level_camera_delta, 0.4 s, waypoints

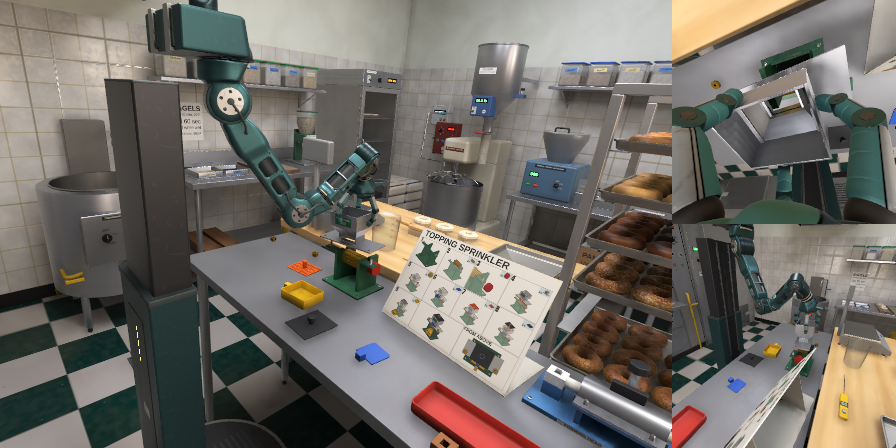R 96 380 1211, -5 99 11, -10 10 -99, 97, tips 0 -61 153, 42 24 152, -54 31 153. Base. Camera 634, 2 32 95, 100 -6 0

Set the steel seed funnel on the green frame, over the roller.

R524505490502508508485t499529497i467491491m546470486 B500500500
